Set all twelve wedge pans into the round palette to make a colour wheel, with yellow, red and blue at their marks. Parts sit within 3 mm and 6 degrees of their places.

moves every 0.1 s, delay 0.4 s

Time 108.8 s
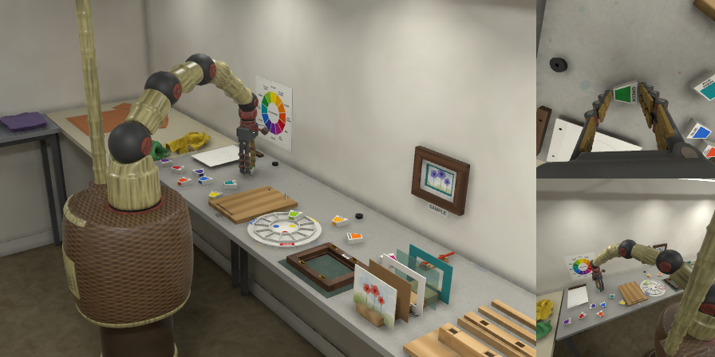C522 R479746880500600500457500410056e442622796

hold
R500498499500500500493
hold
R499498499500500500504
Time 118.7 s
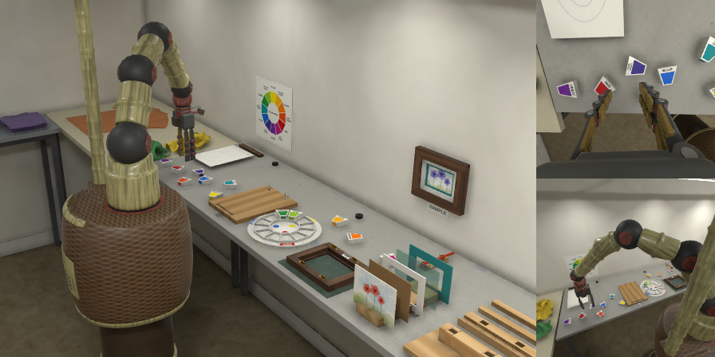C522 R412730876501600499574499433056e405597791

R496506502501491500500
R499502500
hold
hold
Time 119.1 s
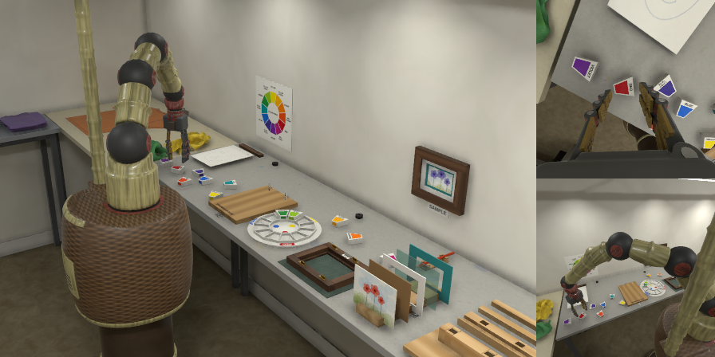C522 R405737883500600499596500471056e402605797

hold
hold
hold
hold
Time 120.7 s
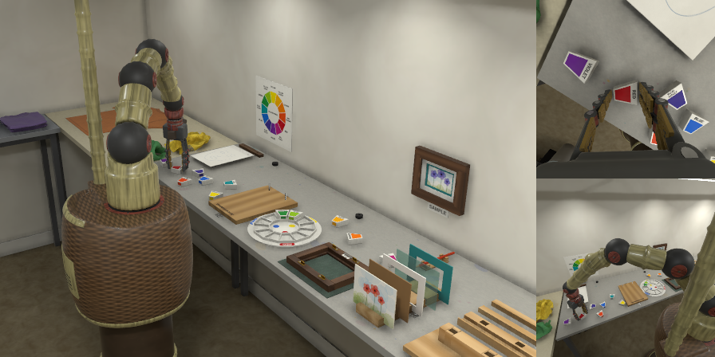C522 R404745883500600500597500474054e402611799

hold
hold
hold
R499498499500500500504
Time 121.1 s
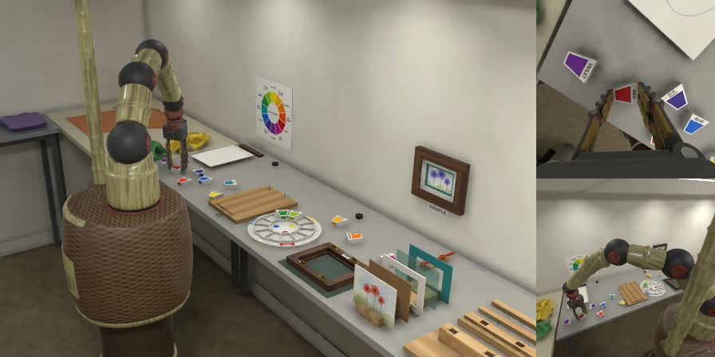C522 R404745883500600500597500474047e402611799

hold
hold
hold
hold
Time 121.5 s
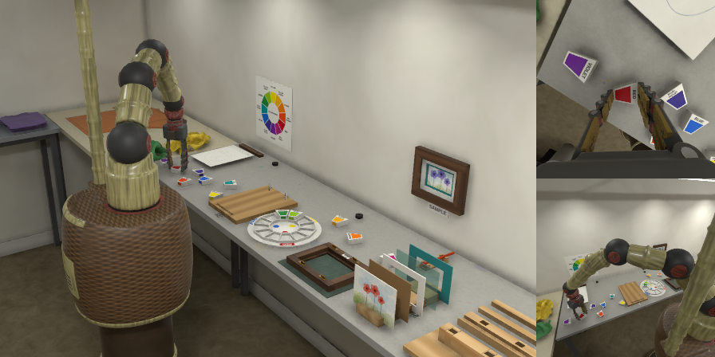C522 R404745883500600500597500474047e402611799

hold
hold
R500492498
R500484498
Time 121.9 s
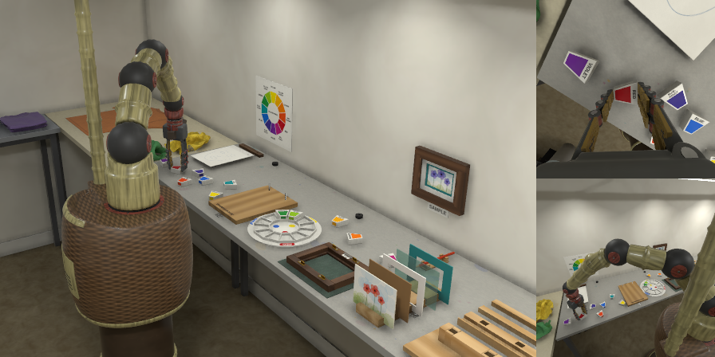C522 R404745883500600500597500474047e402611799

R502472496501501500500
R505465491500502500500
R513463480500505500500
R521469468499508500500
R530480456500510500500
R536490449499511500500
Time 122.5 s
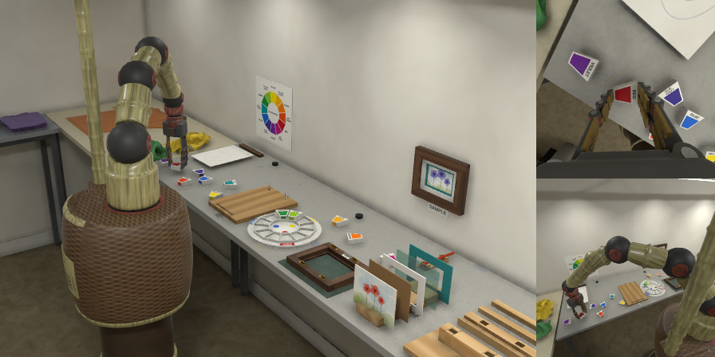C522 R405739882500600501596500474047e402604795

R539496445499512500500
R539498445499512500500
R539499444499512499500
R539499444499512499500
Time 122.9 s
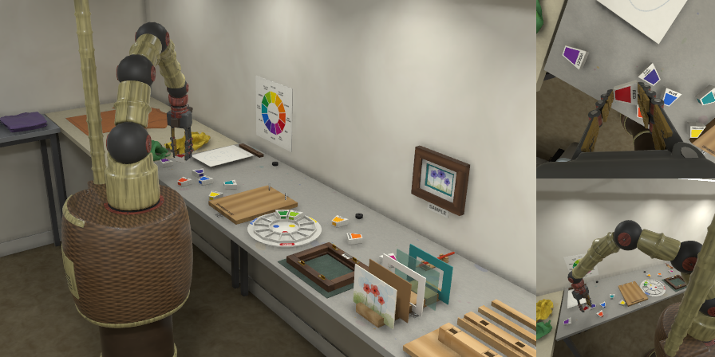C522 R415728868500600501593501463047e408590784

R539499444499512499500
R539499444499512500500
R539499444499512500500
R539498444499512499500
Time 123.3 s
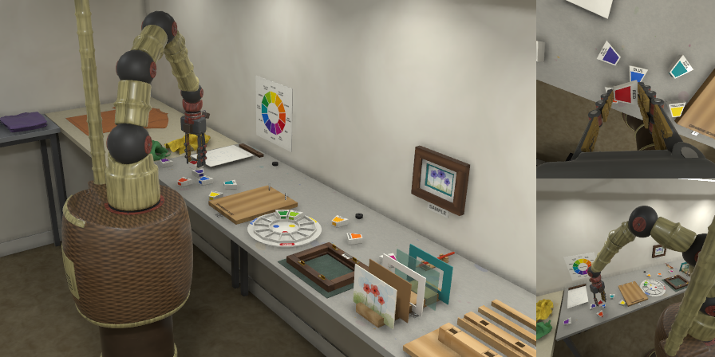C522 R431728846500600501585501447047e416581772

R539498444499512499500
R539499444499512499500
R540499444499512499500
R540499443499512499500
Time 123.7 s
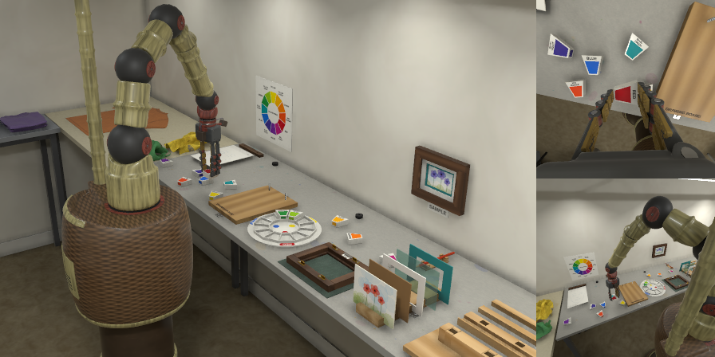C522 R447728823499600501574501433047e424575760

R540498444499512499500
R540499444499512499500
R540499444499512499500
R540499444499512500500
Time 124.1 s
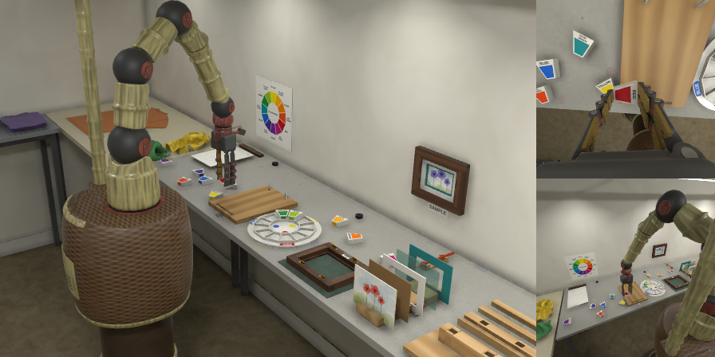C522 R464728800499600501562501421047e431572748

R540498444499512500500
R540499443499512499500
R540499443499513499500
R539499444498513499500
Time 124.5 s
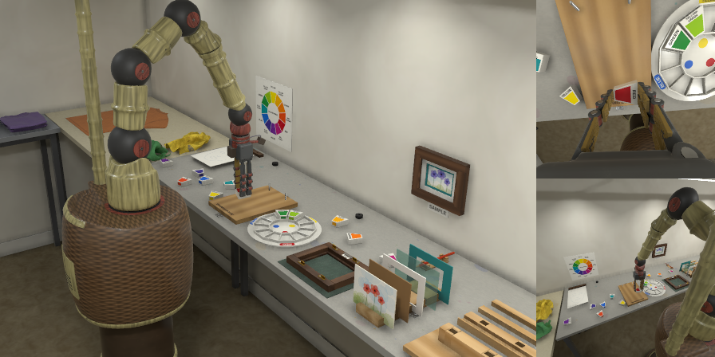C522 R480728778499600501547501412047e439570737

R538500447498514499500
R536503451499514499500
R531507457499512499500
R525510464499510499500
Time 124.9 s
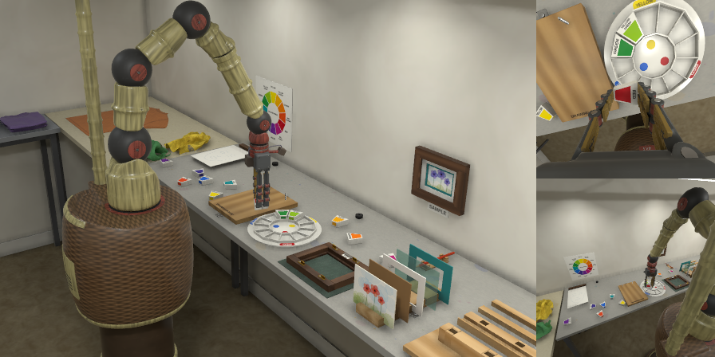C522 R496728755499600502530502405047e447571726

R518512474499507499500
R513511482499505499500
R508508490
R504505495
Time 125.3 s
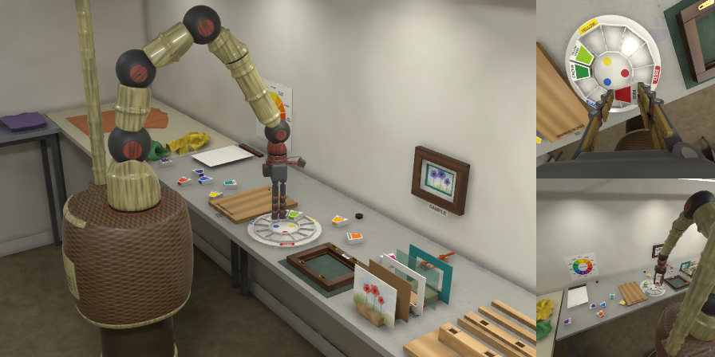C522 R510730736499600501513501401047e455574718

R501501498500500500500
hold
R499498500
hold
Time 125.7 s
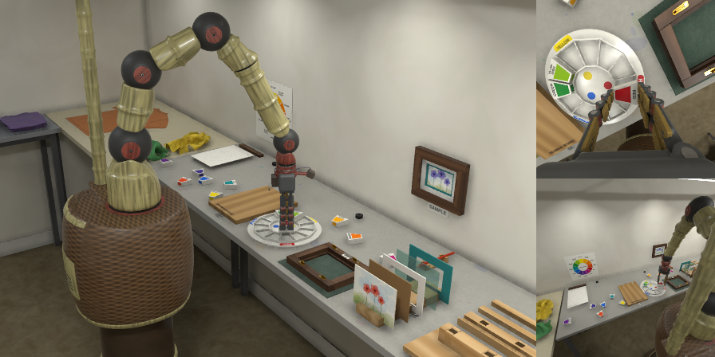C522 R515735730500600500507500400047e460577716

hold
hold
R499499500
hold
hold
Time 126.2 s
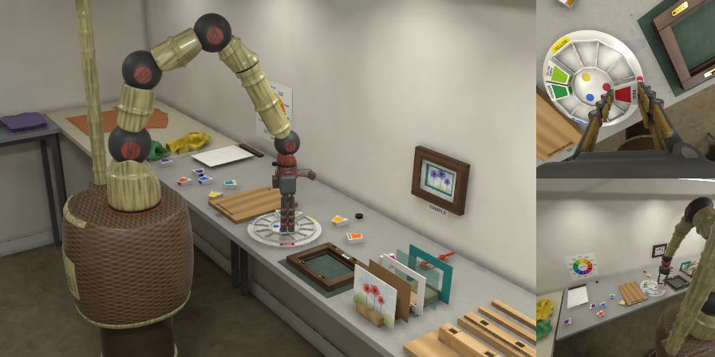C522 R515735730500600500507500400047e460577716

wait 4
R499503500500501500500
R499507501
R499510500
R499510500
R499509500
R499508500500500499510
R500506499500500500505
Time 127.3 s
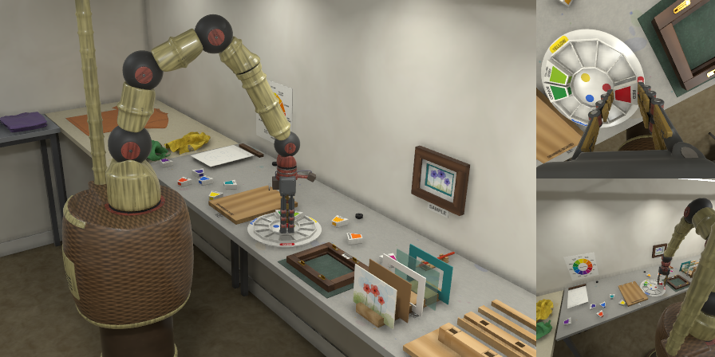C522 R515738730499600500506500400047e462579717

R499504499500500500509
hold
hold
hold
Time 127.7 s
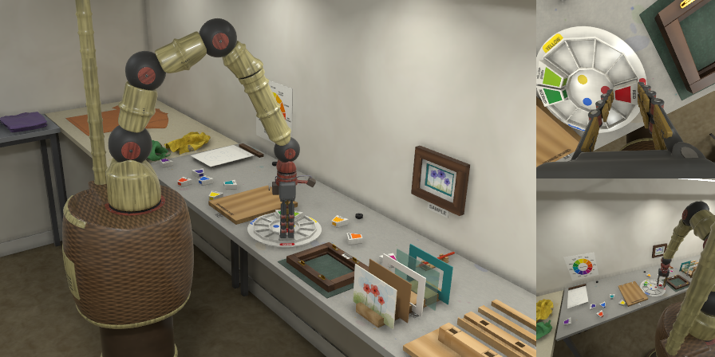C522 R515742730500600500506500400047e464582717

hold
hold
R500494500
R501487500500502500500
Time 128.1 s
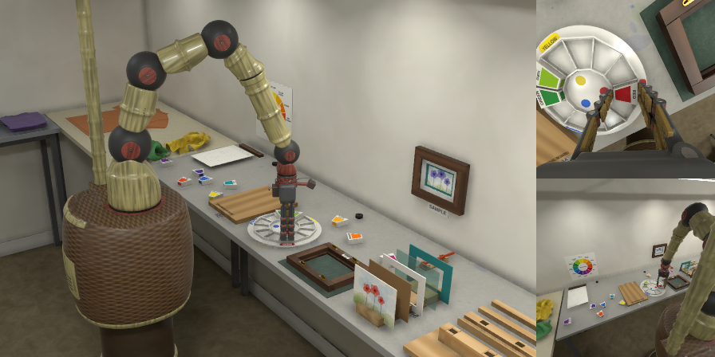C522 R515743730500600500506500400056e465582717

R508477499500509500500
R518470499500517500500
R536469498500528500500
R551473498500538500500
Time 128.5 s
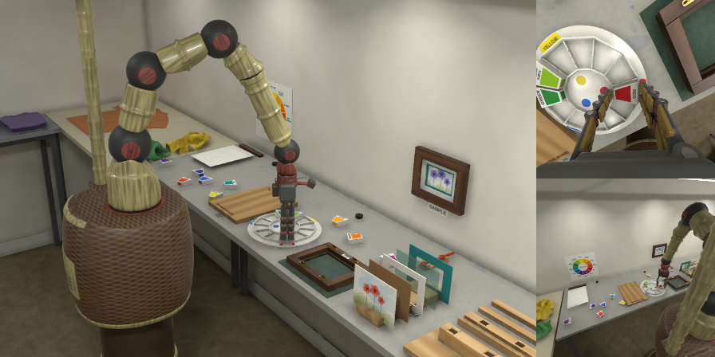C522 R515741730500600500505500400056e464581717

R563483497500543500500
R567491497500544500500
R564499497501545500500
R560503497500545499500
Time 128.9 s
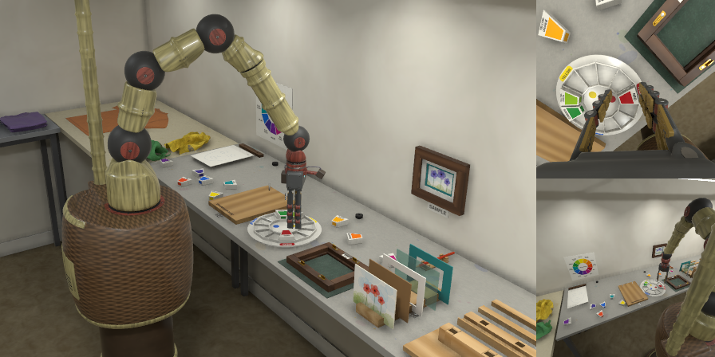C522 R529730730500600500468500405056e464579716

R551509497500544499500
R542513498500541498500
R530516499500534498500
R520515500500525498500
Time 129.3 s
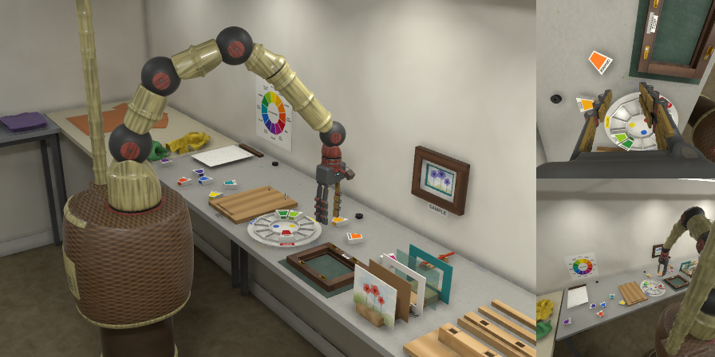C522 R556729729499600500417499444056e479590715

R510511500500515499500
R504506500500508499500
hold
R499500500
